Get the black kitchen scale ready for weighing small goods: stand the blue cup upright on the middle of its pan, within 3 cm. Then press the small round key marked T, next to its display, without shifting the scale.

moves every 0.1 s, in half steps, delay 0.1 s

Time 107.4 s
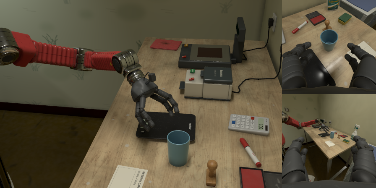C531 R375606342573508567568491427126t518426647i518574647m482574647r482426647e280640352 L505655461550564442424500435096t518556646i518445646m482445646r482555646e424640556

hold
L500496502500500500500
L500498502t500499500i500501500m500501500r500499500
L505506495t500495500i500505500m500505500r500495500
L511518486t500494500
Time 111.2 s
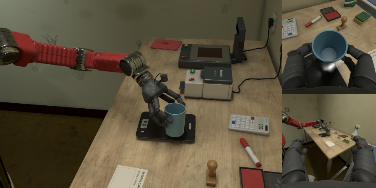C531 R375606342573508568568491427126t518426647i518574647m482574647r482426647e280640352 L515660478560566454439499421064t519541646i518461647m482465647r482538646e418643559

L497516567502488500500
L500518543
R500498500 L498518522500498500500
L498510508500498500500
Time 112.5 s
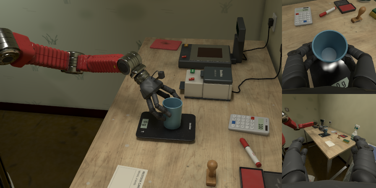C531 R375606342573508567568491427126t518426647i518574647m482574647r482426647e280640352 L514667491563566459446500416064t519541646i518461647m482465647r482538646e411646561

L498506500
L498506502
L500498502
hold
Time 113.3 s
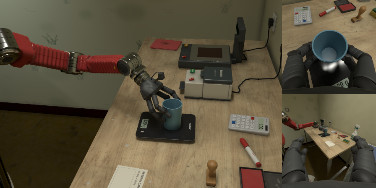C531 R375606342573508567568491427126t518426647i518574647m482574647r482426647e280640352 L514667491563566459446500416064t519541646i518461647m482465647r482537646e411646561

Lt500494499i500509499m500508498r500492499
Lt500499500i500502500m500501500r500499500
Lt500501500i500499500m500499500r500501500
hold
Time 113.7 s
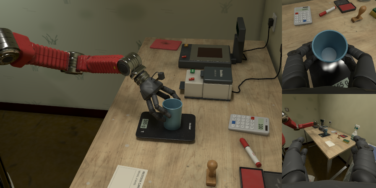C531 R375606342573508567568491427126t518426647i518574647m482574647r482426647e280640352 L514667491563566459446500416066t519542646i518460647m482464647r482538646e411646561

Lt500501500i500499500m500499500r500501500
Lt500501500i500499500m500499500r500501500
Lt500504500i500496500m500496500r500504500
Lt500507500i500493500m500490500r500509500
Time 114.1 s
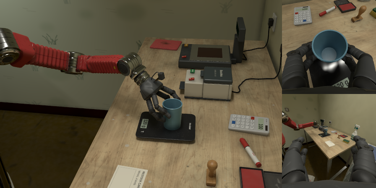C531 R375606342573508567568491427126t518426647i518574647m482574647r482426647e280640352 L514668491563566459446500416069t519543646i518459647m482463647r482540646e411646561

Lt500509500i500491500m500487500r500511500
Lt500505500
Lt500501500
hold
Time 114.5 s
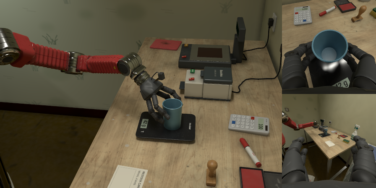C531 R375606342573508567568491427126t518426647i518574647m482574647r482426647e280640352 L514668491563566459446500416086t519552647i518450647m482450647r482550647e411646561

L493496505
L477494512
L457494520
L436494524500500502500
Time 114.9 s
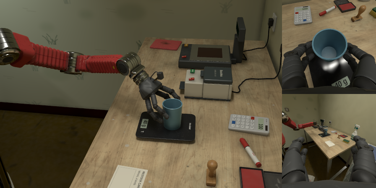C531 R375606342573508567568491427126t518426647i518574647m482574647r482426647e280640352 L511667492563566459446500416085t519551647i518450647m482449647r482551646e407647563

L419496519502502502500
L414500503502504502500
L416504483503504505500
L426510463
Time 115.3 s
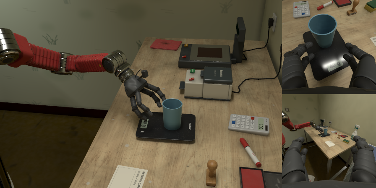C531 R375606342573508568568491427126t518426647i518574647m482574647r482426647e280640352 L494667495561567459444500417086t519551647i518450647m482449647r482551646e394650567

L444516452503502505500
L469518449503504505500
L492518456
L506514471500502502500
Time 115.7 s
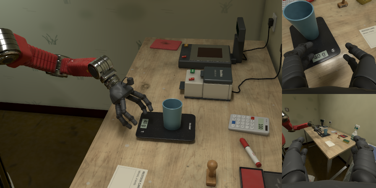C531 R375606342573508567568491427126t518426647i518574647m482574647r482426647e280640352 L485671485559570460443501418086t519551647i518450647m482449647r482551646e395652565

L509506483500502502500
L505502495
hold
L500498500
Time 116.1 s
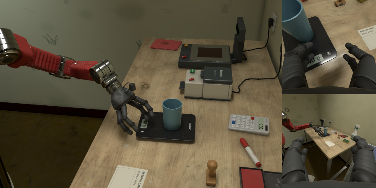C531 R375606342573508567568491427126t518426647i518574647m482574647r482426647e280640352 L486673482557571459442500418086t519551647i518450647m482449647r482551646e398652564

hold
Lt500497501i500500501m500501501r500499501
Lt500479505i500502503m500504503r500492504
Lt500455505i500526507m500526507r500479508
Lt500436496i500533508m500532508r500468508
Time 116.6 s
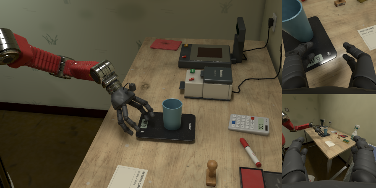C531 R375606342573508567568491427126t518426647i518574647m482574647r482426647e280640352 L486673482557571459442500419061t519530652i518454650m482455650r482545651e398652564

Lt500429478i500535505m500534506r500467505
Lt500450478
Lt500475486
Lt499482487i500520498m500507499r500494499
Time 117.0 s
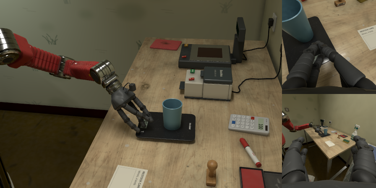C531 R375606342573508567568491427126t518426647i518574647m482574647r482426647e280640352 L486673482557571459442500419000t519477643i518468657m482486657r482514656e398652564

Lt496493494i500524493m500512492r500492494
Lt489507500i500526479m500507479r500493480
Lt486518502i500524461m500500462r500497463
Lt487519501i500514458m500494460r500503460
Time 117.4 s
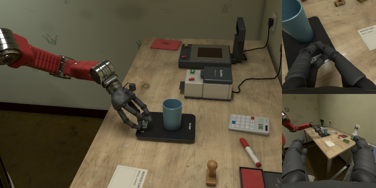C531 R375606342573508567568491427126t518426647i518574647m482574647r482426647e280640352 L486673482557571459442500419000t508484644i518480645m482494638r482506638e398652564

Lt492518502i500507469m500496473r500504473
Li500497487m500498486r500504489
Lt498504500i500497497m500497495r500503497
Lt499500499i500499496m500498497r500502496
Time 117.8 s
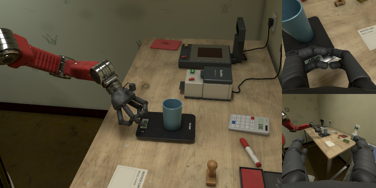C531 R375606342573508567568491427126t518426647i518574647m482574647r482426647e280640352 L486673482557571459442500419000t500502646i518488613m482490609r482510611e398652564

Lt500499500i500500496r500501497
L500502502t500499500
L500508502t500499500i500501498
L500510502t500499500i500501499
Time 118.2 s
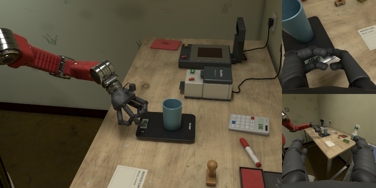C531 R375606342573508567568491427126t518426647i518574647m482574647r482426647e280640352 L486674482557571459442500419000t500500646i518488609m482489608r482511609e398652564

L500510500t500500501
L500508500
L500508502
L500508502
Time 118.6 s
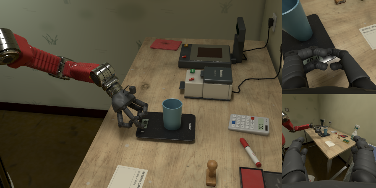C531 R375606342573508567568491427126t518426647i518574647m482574647r482426647e280640352 L486676482557571459442500419000t500500647i518488608m482489608r482511609e397653563

L498508502
L498508500
L500508500
L500508500
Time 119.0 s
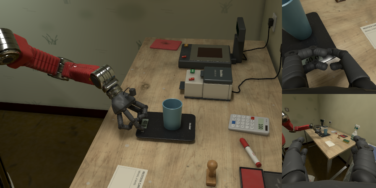C531 R375606342573508567568491427126t518426647i518574647m482574647r482426647e280640352 L486678482557571459442500419000t500500647i518488608m482489608r482511609e396654563

L500506502
L500506502
L500506502
L500508502
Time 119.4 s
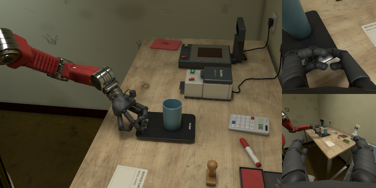C531 R375606342573508567568491427126t518426647i518574647m482574647r482426647e280640352 L486680482558571459442500419000t501500647i518488608m482489608r482511609e395654563

L500498502
hold
hold
Lt499500500
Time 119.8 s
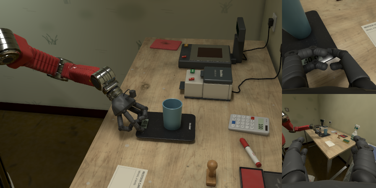C531 R375606342573508567568491427126t518426647i518574647m482574647r482426647e280640352 L486679482558571459442500419000t501500647i518488608m482489608r482511609e395654563

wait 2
L500482502
L497460504
L493432507500506500500
L486414509500510500500
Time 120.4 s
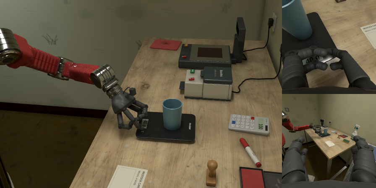C531 R375606342573508567568491427126t518426647i518574647m482574647r482426647e280640352 L486675482557571459442500419000t500500647i518488608m482489608r482511609e397651564

L479406514500514500500
L474410519500514500500
L471410525500514500500
L469416524500514500500
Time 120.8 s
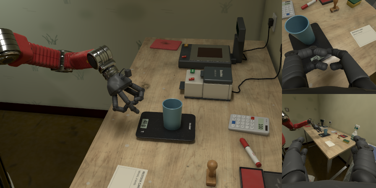C531 R375606342573508567568491427126t518426647i518574647m482574647r482426647e280640352 L481656485553571454434500425000t500500647i518489608m482489608r482511609e398645569

L474432519500512500500
L483458513500508500500
L493478507
hold
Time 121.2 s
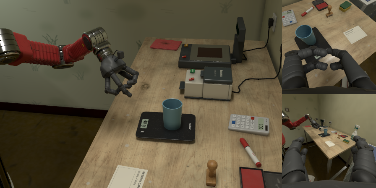C531 R375606342573508567568491427126t518426647i518574647m482574647r482426647e280640352 L476644489550571450429500430000t500500647i518489608m482489608r482511609e398642570

hold
hold
Lt501504502i500500504m500499505r500501504
Lt505522506i500491521m500490521r500509521
Lt512547507i500467537m500467537r500533537
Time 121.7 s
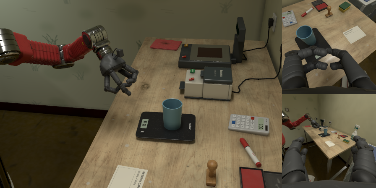C531 R375606342573508567568491427126t518426647i518574647m482574647r482426647e280640352 L476643489549571450429500430003t501506650i518487615m482487615r482513615e398642570

Lt513556501i500450533m500450533r500550533
Lt512549494i500448516m500448516r500552516
Lt506531492
Lt505516495i500484498m500484498r500516498
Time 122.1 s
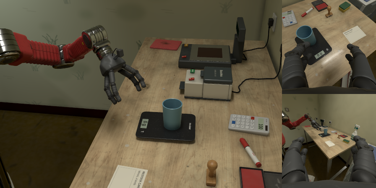C531 R375606342573508567568491427126t518426647i518574647m482574647r482426647e280640352 L476643489550571450429500430121t516568649i518431648m482431647r482569648e398642570

hold
hold
hold
hold
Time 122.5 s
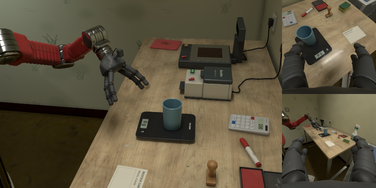C531 R375606342573508567568491427126t518426647i518574647m482574647r482426647e280640352 L476643489550571450429500430126t518575647i518426646m482426646r482574647e398642570

hold
hold
hold
hold
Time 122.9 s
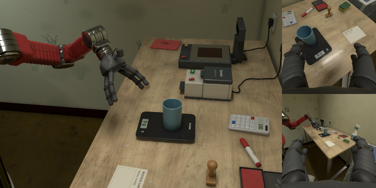C531 R375606342573508567568491427126t518426647i518574647m482574647r482426647e280640352 L476643489550571450429500430126t519575647i518426646m482426646r482574647e398642570

done
